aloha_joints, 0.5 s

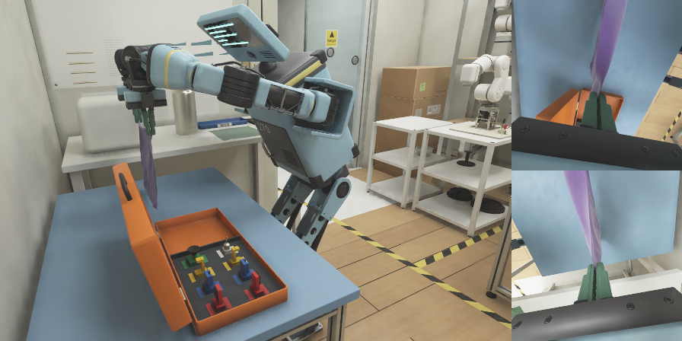R joints 133 23 -85 71 100 -105 -40, 583 -148 1085, -1 -1 -100, 100 0 -1, 2. L joints 133 15 -86 66 101 -104 -37, 583 88 1086, -1 0 -100, -100 1 1, 3. Torso joints 396. Base. Camera 731 1076 1293, -43 -84 -34, -89 46 -3
[2.327, 0.257, -1.500, 1.155, 1.765, -1.812, -0.647, 0.03, 2.314, 0.403, -1.482, 1.246, 1.742, -1.834, -0.695, 0.02, 0.396, 0.000, 0.000, 0.000]

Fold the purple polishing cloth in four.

[2.286, 0.341, -1.491, 1.374, 1.763, -1.773, -0.516, 0.05, 2.270, 0.490, -1.475, 1.454, 1.741, -1.796, -0.579, 0.05, 0.396, 0.000, 0.000, 0.000]
